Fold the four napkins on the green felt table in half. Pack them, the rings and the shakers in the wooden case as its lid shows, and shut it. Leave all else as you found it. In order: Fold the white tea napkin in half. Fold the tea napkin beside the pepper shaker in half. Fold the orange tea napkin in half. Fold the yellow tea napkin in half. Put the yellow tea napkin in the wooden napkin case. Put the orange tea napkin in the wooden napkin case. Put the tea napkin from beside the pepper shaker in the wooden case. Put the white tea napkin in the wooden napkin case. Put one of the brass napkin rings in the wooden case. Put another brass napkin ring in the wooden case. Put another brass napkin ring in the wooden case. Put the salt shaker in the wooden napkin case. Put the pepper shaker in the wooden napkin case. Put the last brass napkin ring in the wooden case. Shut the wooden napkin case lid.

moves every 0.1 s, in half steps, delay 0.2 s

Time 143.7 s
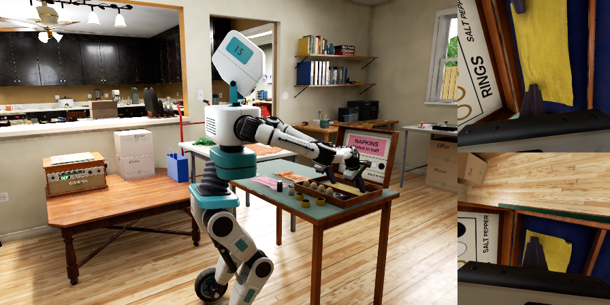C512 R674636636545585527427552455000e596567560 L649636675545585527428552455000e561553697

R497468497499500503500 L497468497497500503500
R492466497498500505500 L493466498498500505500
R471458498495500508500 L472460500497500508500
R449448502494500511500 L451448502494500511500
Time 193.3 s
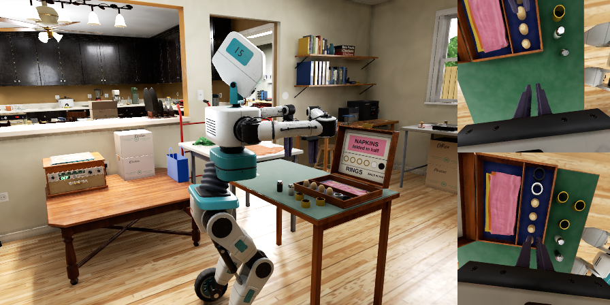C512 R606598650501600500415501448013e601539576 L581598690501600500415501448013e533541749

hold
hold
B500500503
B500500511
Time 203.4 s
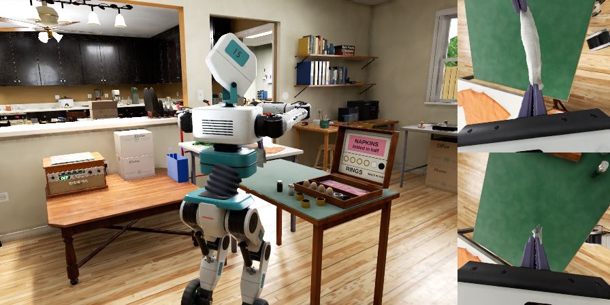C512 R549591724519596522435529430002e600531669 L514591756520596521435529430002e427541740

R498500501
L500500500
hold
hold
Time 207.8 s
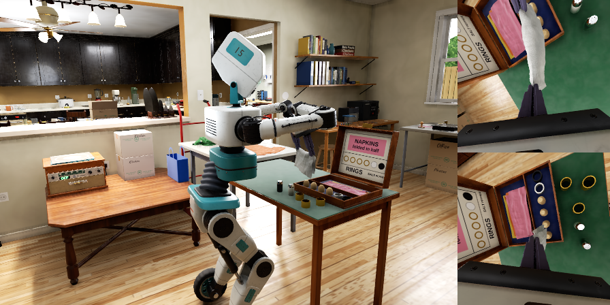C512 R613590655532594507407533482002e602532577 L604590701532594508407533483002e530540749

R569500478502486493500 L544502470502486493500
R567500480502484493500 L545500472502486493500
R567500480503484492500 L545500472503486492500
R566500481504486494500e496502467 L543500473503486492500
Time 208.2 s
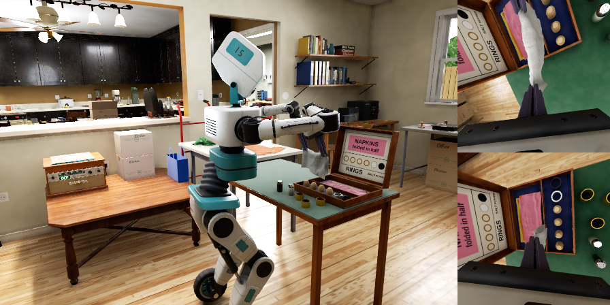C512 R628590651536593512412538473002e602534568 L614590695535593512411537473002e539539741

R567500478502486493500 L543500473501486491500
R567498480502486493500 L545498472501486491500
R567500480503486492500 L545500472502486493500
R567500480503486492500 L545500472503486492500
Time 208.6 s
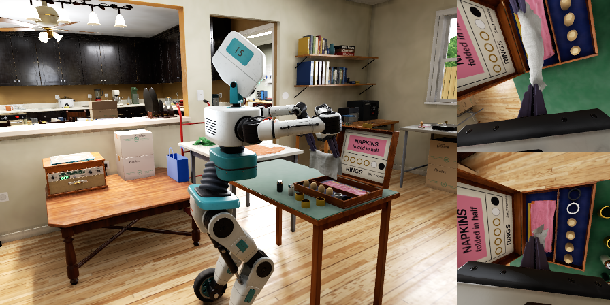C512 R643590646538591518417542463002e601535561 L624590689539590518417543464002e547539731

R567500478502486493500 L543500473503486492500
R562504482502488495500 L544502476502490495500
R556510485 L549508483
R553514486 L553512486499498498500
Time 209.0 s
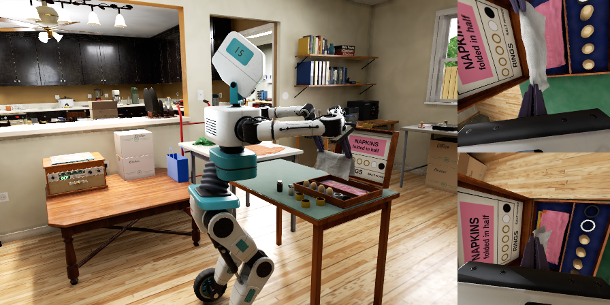C512 R658590642540588523424547456002e601538557 L633590683541588524424547456002e554538720

R551512489 L553514488
R551512489 L553514488
R551514489 L551514487
R543514494 L543514494
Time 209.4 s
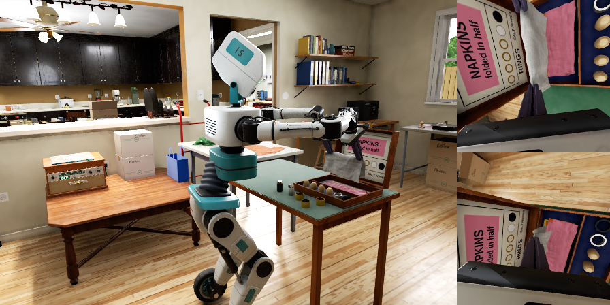C512 R670593639540588525425548454002e601540559 L645593679540588525425548454002e558539708

R529512504 L531514503
R522512513 L523514510
R520514514 L520514514
R514516509 L515516511
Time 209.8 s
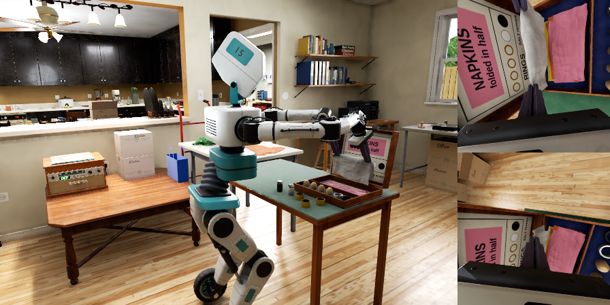C512 R679596638540588525425548454002e602542564 L654595678541588525425548454002e560540697

R508518505 L508520505
R508520503e501504508 L505522502
R505524502e500504504 L505524502
R503516503 L503516503
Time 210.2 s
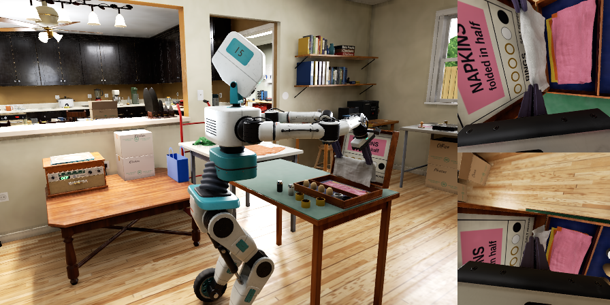C512 R682599640541588525425548454002e603544569 L657599680541588525425548454002e561542694

L503506501
hold
R500500500
hold
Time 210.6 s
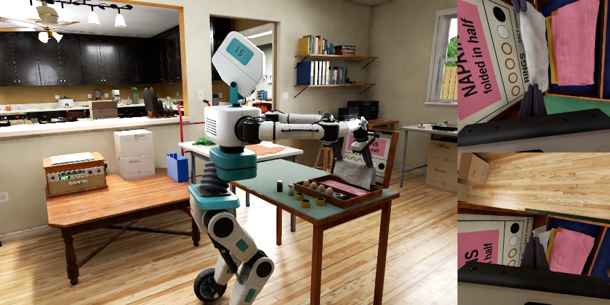C512 R683603640541588525425548454002e603545570 L658603681541588525425548454002e561544693

hold
hold
hold
hold
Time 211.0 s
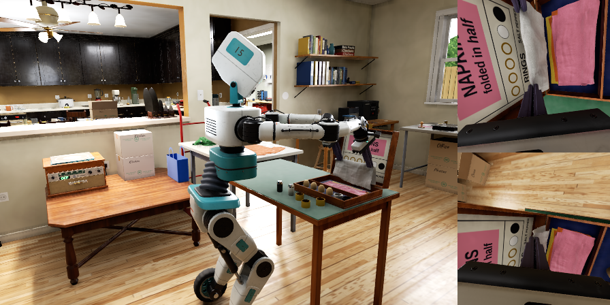C512 R683603640541588525425548454002e603545570 L658603681541588525425548454002e561544692

hold
hold
hold
hold
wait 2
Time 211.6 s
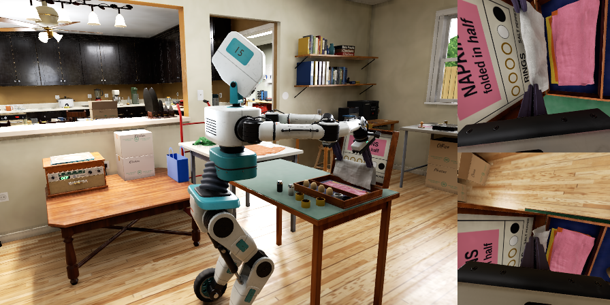C512 R683603640541588525425548454002e603545570 L658603681541588525425548454002e561544692

R494510496 L494510496
R488520492 L488520492
R486524491 L486524492
R486522492 L484522493
R484522491499500503500 L483522489499500503500
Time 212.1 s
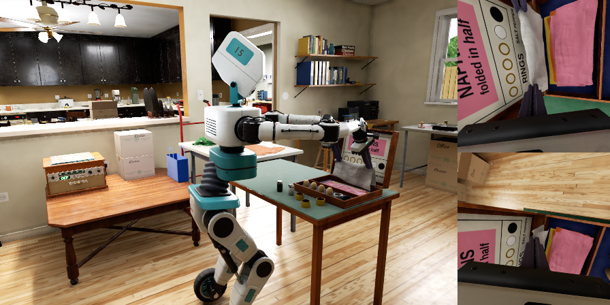C512 R682605640541588525425548454002e603546568 L657605680541588525425548454002e561545694

R482522486 L480522488497500503500
R480522486499500503500 L480524486497500503500
R479522489497500503500 L480524486
R480524486497500503500 L479522489499500503500
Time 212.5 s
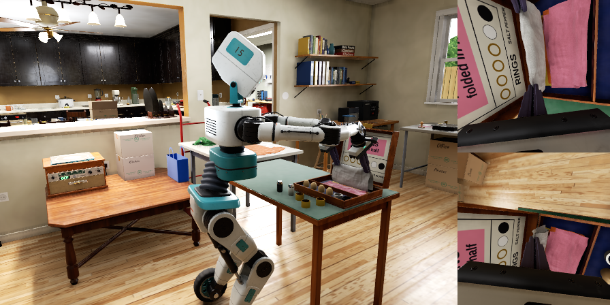C512 R678610637540588525425547454002e602548564 L653610678540588525425547454002e560547697

R480524486497500503500 L479522489498500505500
R476528483496500506500 L475526486497500508500
R472530483495500508500 L472530483495500508500
R470530484495500510500 L472532483495500508500
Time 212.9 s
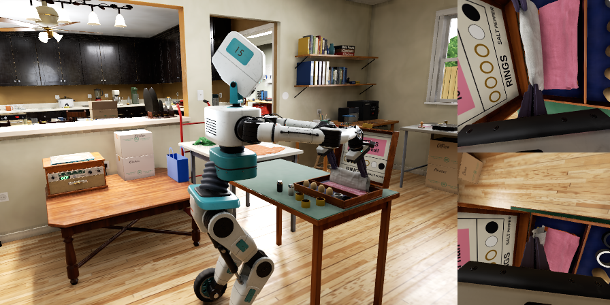C512 R673615634538590523424545453002e601549560 L649615675538590523424545453002e560550700

R472530483495500510500 L472530483495500508500
R476526483495500508500e501500497 L475526486495500508500
R479520489495500508500 L480520488494500511500
R481514490494500511500 L480516488494500511500
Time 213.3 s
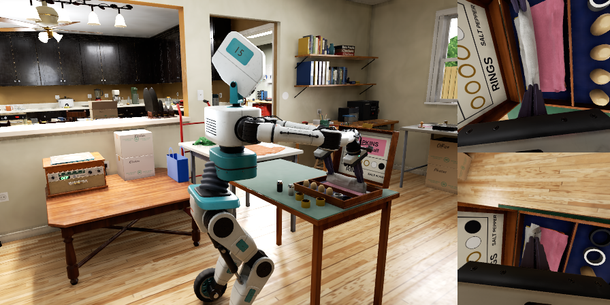C512 R667622631532593520421537452002e601551558 L642622671532593520421538452002e559553701

R481516490494498511500 L482516488493500509500
R481518490493498509500 L483516489493500509500
R482518488493500509500 L481516490494500511500
R482516488494502511500 L480516488494500511500
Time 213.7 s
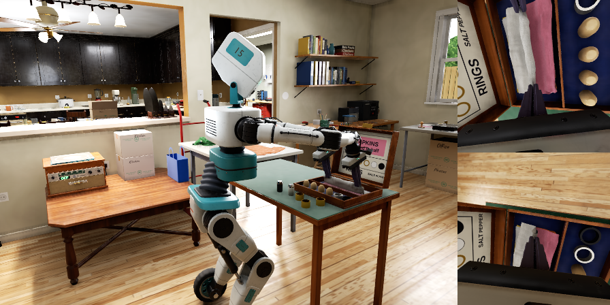C512 R663625628525596516419529450002e601551558 L638626669525596515418530450002e559555700

R480516486492500514500 L480516486492500514500
R478514487491500514500 L478514487493500516500
R480514488491500514500 L480514486492500514500
R488512492494500511500 L486512492493500509500
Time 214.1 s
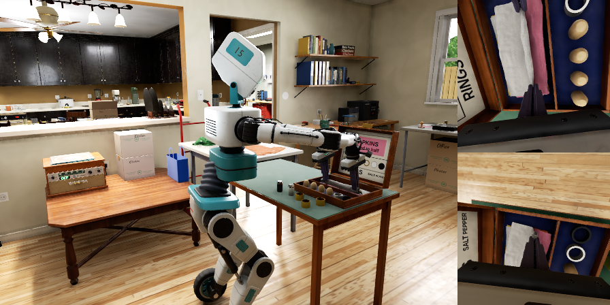C512 R659629625517598510416520449002e601552560 L634629666517598510416519449002e559557699

R495508498497500508500 L495510498496500506500
R498506501497500503500 L500508500498500505500
R500506500497500503500 L499506498498500505500
R499506498 L500504500
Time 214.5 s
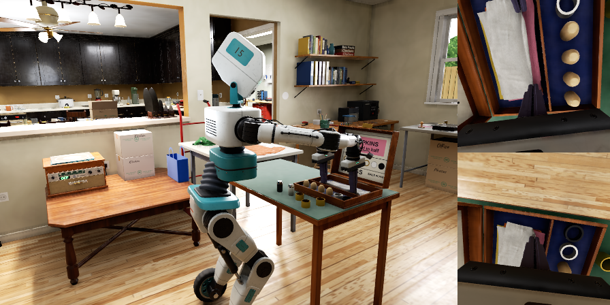C512 R656632624508599505415510448002e602553564 L631632664509599505415511448002e559558697

hold
R500500500
hold
R500500500500500500513 L500500500500500500514
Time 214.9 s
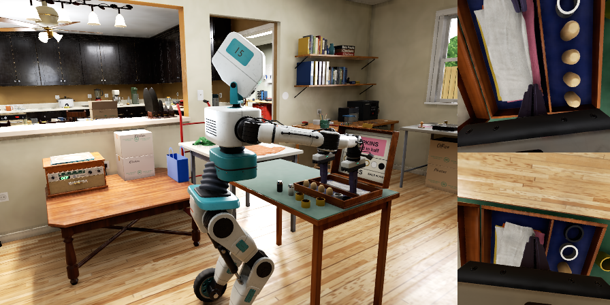C512 R656633624507600504415508448002e602554565 L631633664507600504415508448002e559558694

hold
R500498500 L500498500
hold
hold
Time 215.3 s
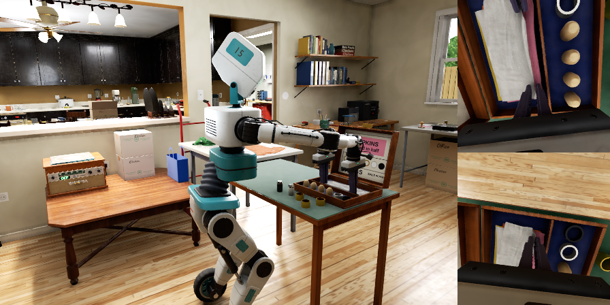C512 R656633624507600504415508448015e602554565 L631633664507600504415508448016e559558694

hold
L500498500
R500498500
R500496500 L500496500
R499490498501500497500 L500490500501500497500
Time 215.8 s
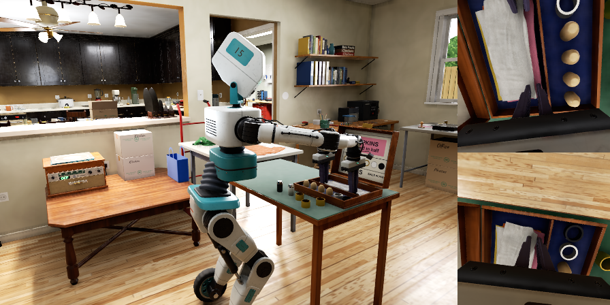C512 R656632624507600504415508448015e602554565 L631632664507600504415508448016e559558695

R497484499503500497500 L497484499502500495500
R497480499504500494500 L496482500502500495500
R497482499502500495500 L496482500502500495500
R497482497502500495500 L497482497504500494500
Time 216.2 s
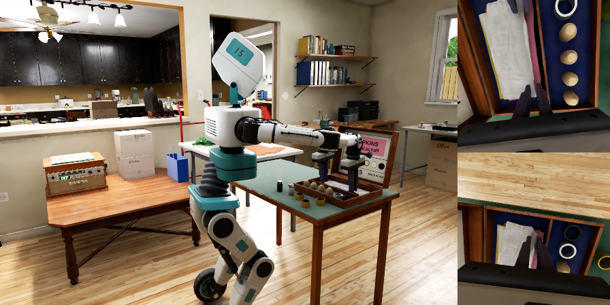C512 R655630624509599506415510448015e602553563 L631630664509599505415511448016e559557697

R497480497504500494500 L497482499504500494500
R500478500507500491500 L500478500507500491500
R503476503509500486500e493486464 L503476501509500486500
R503474503512500480500 L503474501511500483500
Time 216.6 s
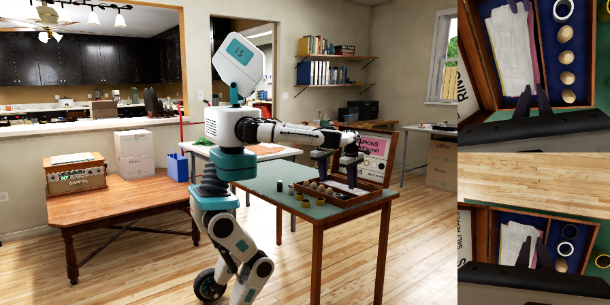C512 R655626623514599508416516448015e601551558 L630626664514599508416516449016e559556701

R503474503512500480500 L503474503512500480500
R503474501511500483500 L503474503512500480500
R503476503511500485500 L504476500511500483500
R501484502507500491500 L503484501
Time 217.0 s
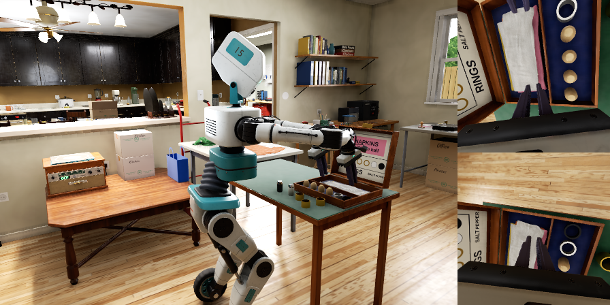C512 R656620624527595516419532450015e599549549 L631620664528595517419533451016e558553705

R500496500 L501494502501500497500
L501500502
hold
hold
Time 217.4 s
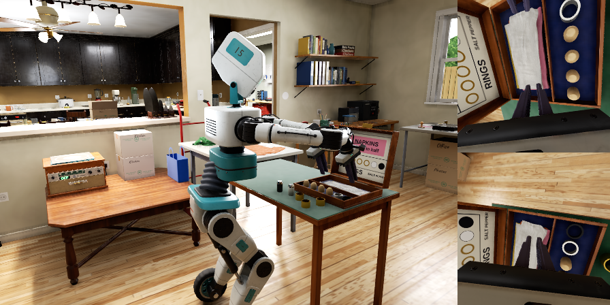C512 R656617624533592520421539452015e597548545 L631617664534592520421539452016e558551706

hold
R520512507502500495496 L468482512496500506500
R537524513503500492500 L438464524492500514500
R543528516503500492500 L429456532491500516500
R544524515505500492500 L426458531491500516500
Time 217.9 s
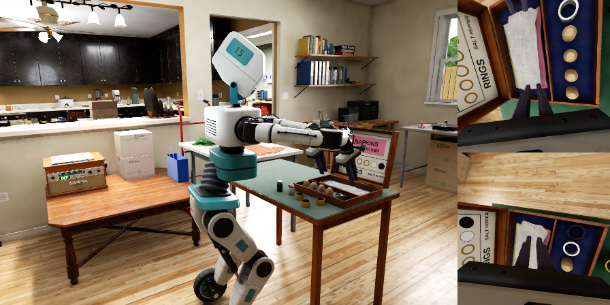C512 R658618624534592521422540452015e597549545 L628616665532593519421537452016e558550709

R544526515505500492497 L425456529491498516500
R542524514505500492500 L426456531491500516500
R530520510504500494497 L428462541493502516500e468498555
R517516504 L431466548493504516500e461498560
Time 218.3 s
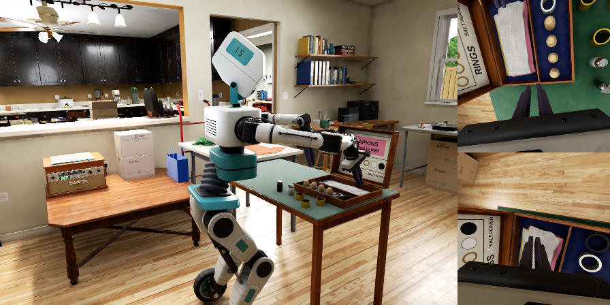C512 R667624628539589524424546454006e599553551 L613606672522597513417525449016e552547722

R510514505501500497500 L432466552492506514500
R510514503500500496500 L433466554494508513500e456478558
R510512503502500495500 L432466552495508515500e449464556
R508514503e502504506 L432466552495506515500e450468554
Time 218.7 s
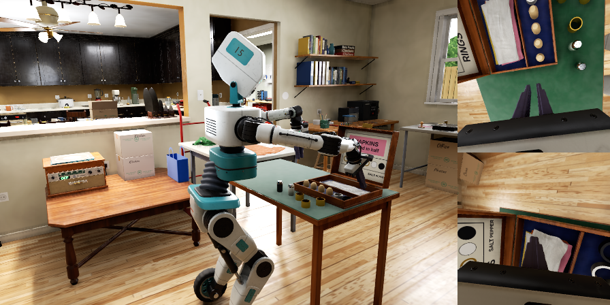C512 R672628630541587526425549455000e599556553 L598598681513599506414514451016e544545735

R510514503501500497500e500500506 L432466552494506513500e442466548
R510512503503500497500 L434466551494506513500e444470543
R504514500 L449474539497508508500e458484529
R503510501 L468482528500508504500
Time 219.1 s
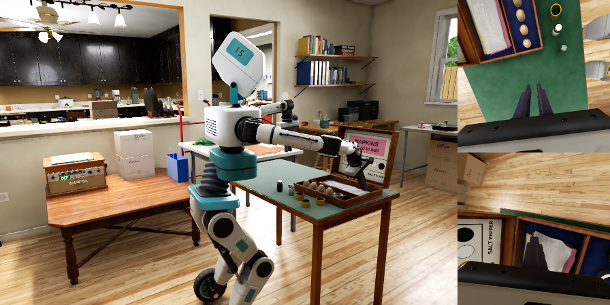C512 R674631630544586527427551455000e599557555 L583591693504600502411504455016e532538747

R501510502 L476484522501508502500
R500510500 L478484521501508502500
R499508498 L478484521501510502500e472484515
R500508500 L479486519500508500500e469476514
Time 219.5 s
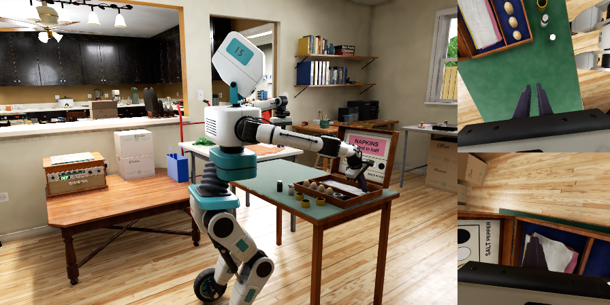C512 R675634631544585528427552456000e599558555 L575586700501600500408501461016e524536753

L485492512500504500500e481484507
L495498504
hold
hold
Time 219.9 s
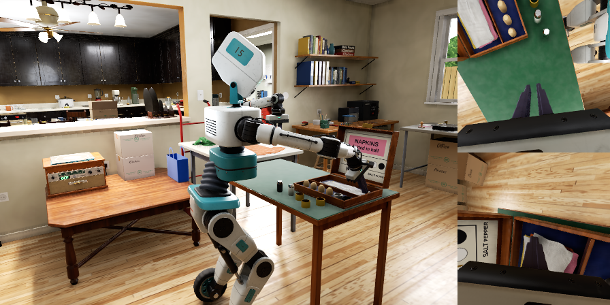C512 R675635631545585528427552456000e599559555 L570583703501600500406501466016e518532755

R501502502
R504502505
R505502507
R505502507
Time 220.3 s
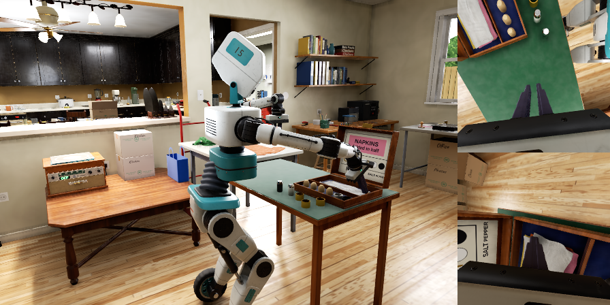C512 R675635631545585528427552456000e599559555 L570583703500600500406500466016e519532755

R505502507
R505502507
R505502507
R505502507
